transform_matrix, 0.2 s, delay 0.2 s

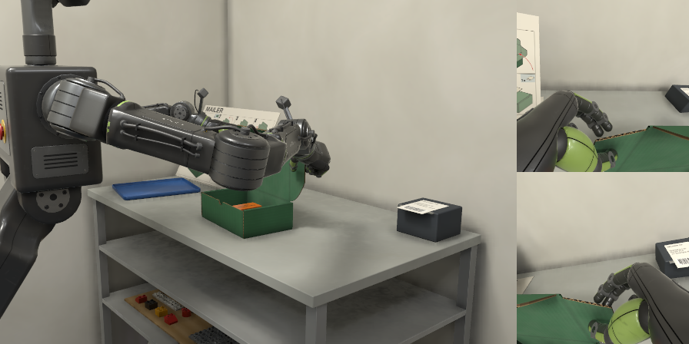R 600 -148 174, 13 76 -63, 99 -14 3, 22, tips 15 29 124, 23 66 125, 6 66 125, -10 40 66, -21 39 60. L 606 149 173, 13 -76 -64, -99 -15 -2, 23, tips 15 -28 124, 24 -65 125, 7 -66 125, -10 -40 66, -21 -39 59. Base. Camera -220 -1234 442, 53 83 -20, 84 -54 0
right matrix: 0.067 0.989 0.128 0.600 0.631 -0.142 0.763 -0.148 0.773 0.030 -0.634 0.174; gripper: 0.022; thumb: 0.015 0.029 0.124; index: 0.023 0.066 0.125; middle: 0.006 0.066 0.125; ring: -0.010 0.040 0.066; little: -0.021 0.039 0.060
left matrix: 0.075 -0.989 0.126 0.606 -0.636 -0.145 -0.758 0.149 0.768 -0.023 -0.640 0.173; gripper: 0.023; thumb: 0.015 -0.028 0.124; index: 0.024 -0.065 0.125; middle: 0.007 -0.066 0.125; ring: -0.010 -0.040 0.066; little: -0.021 -0.039 0.059
base: 0.000 0.000 0.000

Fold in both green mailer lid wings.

right matrix: 0.109 0.978 0.177 0.599 0.624 -0.206 0.754 -0.148 0.774 0.028 -0.633 0.174; gripper: 0.002; thumb: 0.016 0.046 0.120; index: 0.022 0.056 0.123; middle: 0.006 0.057 0.122; ring: -0.010 0.041 0.064; little: -0.021 0.039 0.058
left matrix: 0.111 -0.979 0.169 0.607 -0.631 -0.201 -0.749 0.149 0.768 -0.023 -0.640 0.173; gripper: 0.009; thumb: 0.015 -0.034 0.125; index: 0.024 -0.056 0.126; middle: 0.007 -0.057 0.126; little: -0.021 -0.039 0.060
